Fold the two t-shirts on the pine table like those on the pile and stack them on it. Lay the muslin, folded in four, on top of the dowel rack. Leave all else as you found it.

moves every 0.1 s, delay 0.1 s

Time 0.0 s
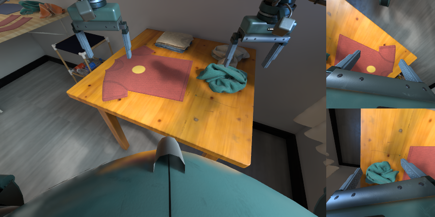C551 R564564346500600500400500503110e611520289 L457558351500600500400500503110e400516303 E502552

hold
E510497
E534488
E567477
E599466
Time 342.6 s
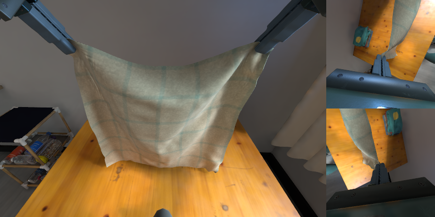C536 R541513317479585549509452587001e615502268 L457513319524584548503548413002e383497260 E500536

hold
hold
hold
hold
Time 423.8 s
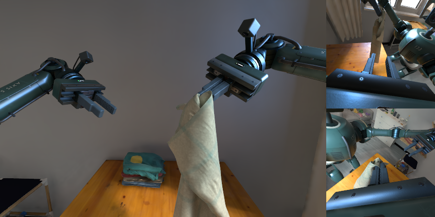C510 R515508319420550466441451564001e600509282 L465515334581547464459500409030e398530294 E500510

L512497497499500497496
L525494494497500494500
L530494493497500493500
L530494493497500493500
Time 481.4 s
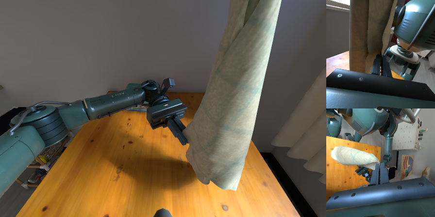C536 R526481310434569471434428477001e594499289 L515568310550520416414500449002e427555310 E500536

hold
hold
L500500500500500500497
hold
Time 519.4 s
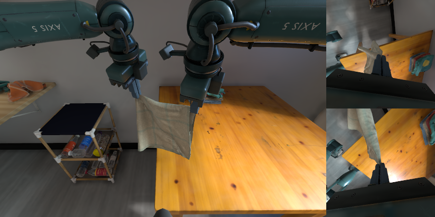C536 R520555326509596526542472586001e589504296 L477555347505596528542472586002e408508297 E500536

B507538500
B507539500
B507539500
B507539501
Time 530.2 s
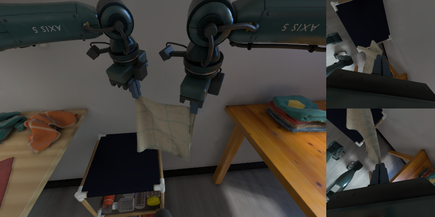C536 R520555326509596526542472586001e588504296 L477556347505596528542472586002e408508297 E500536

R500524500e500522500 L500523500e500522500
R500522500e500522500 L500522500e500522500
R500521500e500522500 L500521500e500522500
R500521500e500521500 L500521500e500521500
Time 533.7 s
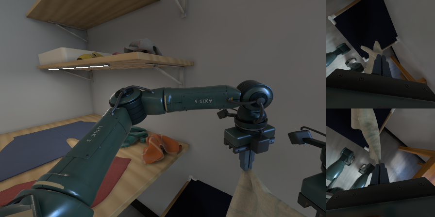C514 R566564292516598507597483517001e604511228 L558564338515598512597484516002e475519340 E542514

R476502513499511506500 L494502515499511506500
R476502514500511507500 L494503515500511507500
R476503514501511507500 L494503514501511506500
R476503514501511507500 L494503514501511506500
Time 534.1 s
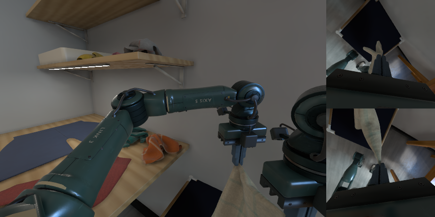C514 R555565298508600504600492500001e599512236 L555565345507599509600493500002e476521341 E542514

R476503516501511506500 L493503514501511506500
R476503516501510506500 L494503513501511506500
R476503515501510507500e487500513 L493503513501510507500
R476503515501511507500 L493504513501510507500
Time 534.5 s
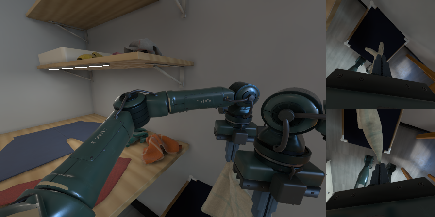C514 R544567304499600504599502484001e593513243 L552566350500600510599502484002e477522341 E542514

R476503516501511506500 L493504513501510506500
R477503517501510506500 L493503513501510505500
R477503517502509506500 L492503512502510505500
R477504517502509505500 L492503511502510505500
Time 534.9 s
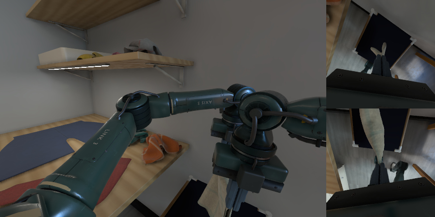C514 R534568311491599507594511469001e588514249 L549568356493599512594511469002e479522341 E542514

R477504517502509505500 L491503511502509505500
R478504517503509505500 L491503511502509505500
R478503518503510505500 L492503511503509504500
R478503518502510504500 L492503511503509504500
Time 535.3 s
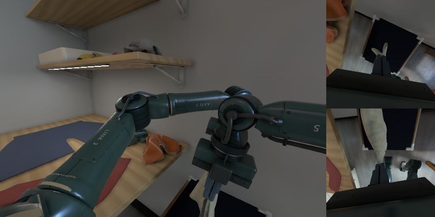C514 R525570319485598512588519457001e582515254 L545569361487598516588519457002e478523341 E542514

R478503518502509504500 L491504511502509504500
R478504517503509505500 L491504511502509505500
R479504516503509504500 L492503510502509504500
R487502510 L496502506
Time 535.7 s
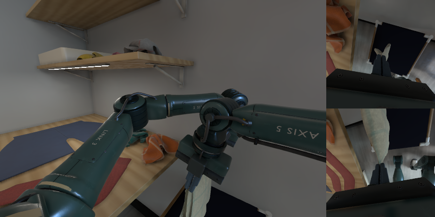C514 R515571326480596517580526446001e575517259 L541571366483596522580526446002e476523342 E542514

R496500504501501501500 L498500502501502501500
R501499500500500501500 L500500500
L501500500500500500500
R500500500 L500500500
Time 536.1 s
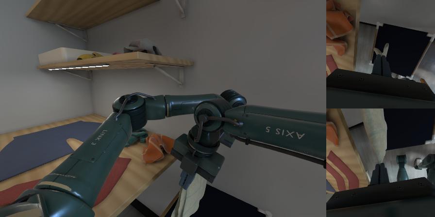C514 R513571328479596519578528444001e572518260 L540571367483596524577528443002e476523342 E542514

E500501
E489514
E466541
E439574
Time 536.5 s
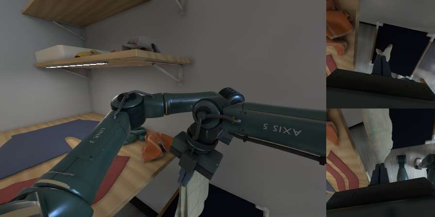C515 R511571328479596518579528445001e571517262 L537570368482596523579527445002e473523341 E541516

E418599
E412607
E423594
E448563
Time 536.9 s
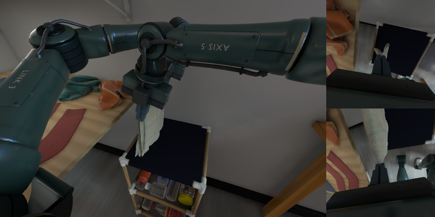C538 R478562329474596511593528474001e557509286 L490562375476596516592527474002e438515329 E522539

hold
hold
hold
hold
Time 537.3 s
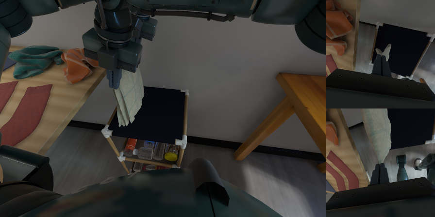C547 R465559328473596507595528486001e549506295 L471559374474596513595527486002e426512322 E514548

hold
hold
hold
B505504500
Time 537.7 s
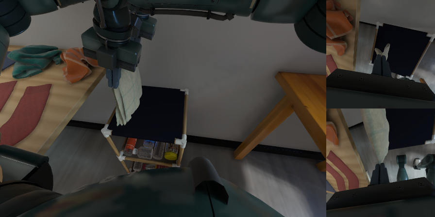C548 R465559328473596507595528487001e549506295 L471559374474596513595527486002e425512322 E514548

B515511499
B524518498
B527521498
B521517499
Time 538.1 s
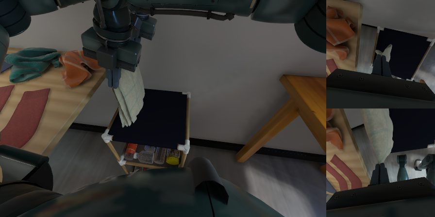C548 R465559328473596507595528487001e549506293 L471559374474596513595528486002e426512320 E514548

B510508500
hold
hold
hold
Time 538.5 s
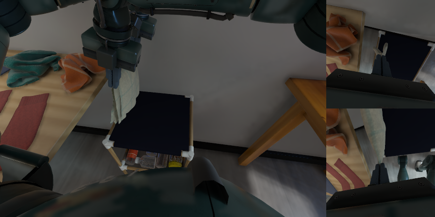C548 R465559328473596507595528487001e549506295 L471559374474596513595527486002e425512323 E514548

hold
R500500500
hold
hold
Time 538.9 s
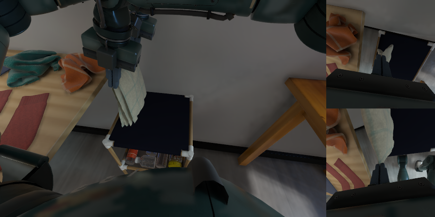C548 R465559328473596507595528487001e549506295 L471559374474596513595527486002e425512322 E514548

hold
hold
hold
hold
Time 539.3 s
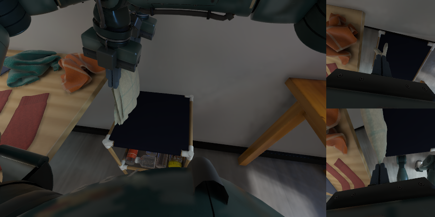C548 R465559328473596507595528487001e549506295 L471559374474596513595527486002e425512322 E514548

hold
hold
hold
hold
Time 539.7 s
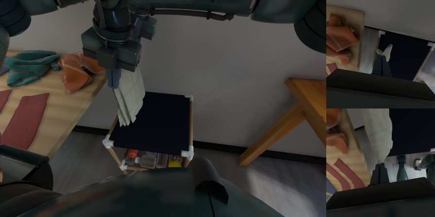C548 R465559328473596507595528487001e549506295 L471559374474596513595527486002e425512322 E514548

hold
hold
hold
hold
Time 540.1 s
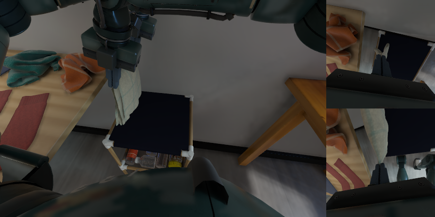C548 R465559327473596507595528487001e549506295 L471559374474596513595527486002e425512322 E514548

hold
hold
hold
hold
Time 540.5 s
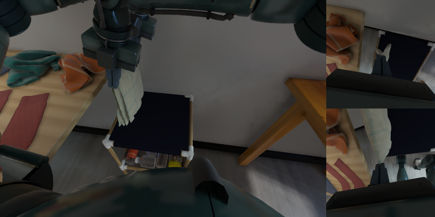C548 R465559327473596507595528487001e549506295 L471559374474596513595527486002e425512322 E514548

hold
hold
hold
hold
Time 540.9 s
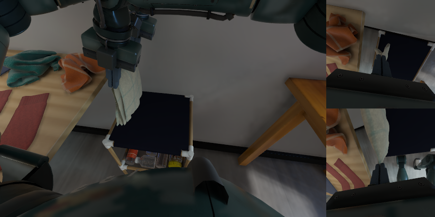C548 R465559328473596507595528487001e549506295 L471559374474596513595527486002e425512322 E514548

hold
hold
hold
hold
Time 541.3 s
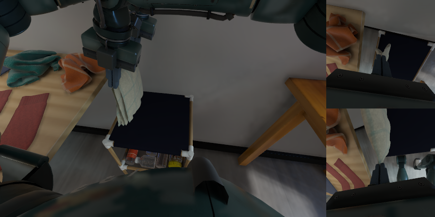C548 R465559328473596507595528487001e549506295 L471559374474596513595527486002e425512322 E514548

hold
hold
hold
hold
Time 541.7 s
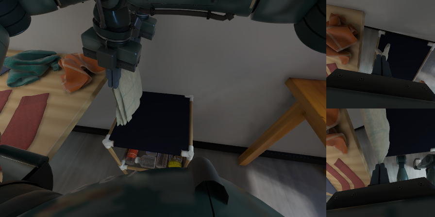C548 R465559328473596507595528487001e549506295 L471559374474596513595527486002e425512322 E514548

hold
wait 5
R497505500500500501500 L497505500500500501500
R494510501 L495510501
R493512501500500502500 L494512502500500502500
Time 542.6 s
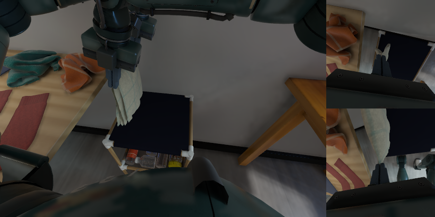C548 R464560328473596507595528487001e549506295 L471560374474596513595528486002e425512322 E514548

R494511501501501502500 L494512501
R498511500501501502500 L497512500501501502500
R501512499500500502500 L501512500501500502500
R506511500500500502500 L506511499500500502500
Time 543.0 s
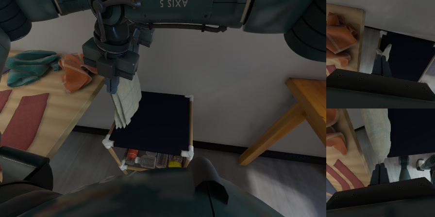C548 R462565328470595508594530486001e548509296 L469565375471595513594530486002e424514323 E514548

R509510499500500502500 L509510499500500502500
R510510499 L510510498
R510510499500500501500 L511510498500500501500
R511510499501500502500 L511510498500500502500
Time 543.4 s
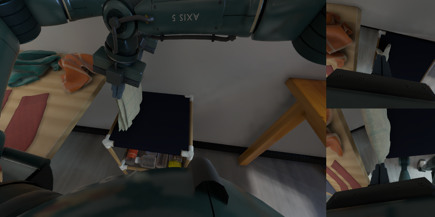C548 R466571327468594508593533486001e554511297 L472570374469594513593533486002e428516324 E514548

R512510498 L512510498
R513510498500500502500 L513511498500500502500
R514511498500500502500 L514511499501500502500
R515511498500500502500 L514511498501500502500
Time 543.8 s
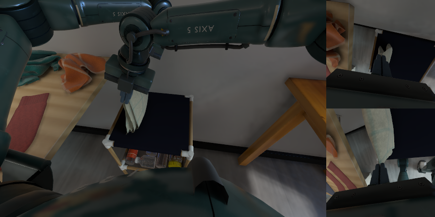C548 R470574327466593509593535487001e559512298 L477574374466593513593535486002e433518326 E514548

R514511498500500502500 L514511497500501502500
R514511498500500502500 L515511498500501502500
R515512498500500502500 L515511498500500502500
R515513498500500502500 L515513497500500502500
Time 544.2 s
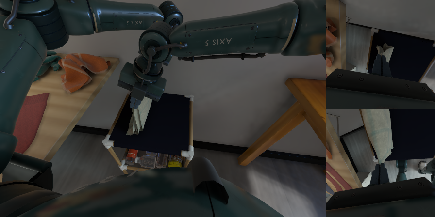C548 R476579326462592509591538487001e567514297 L483579373463592514591538486002e439520327 E514548

R514513498501500502500 L515514498501500502500
R515513498501500502500 L515514498501500502500
R516514497500500502500 L515514498500500502500
R515514498500500502500 L515514498500500502500
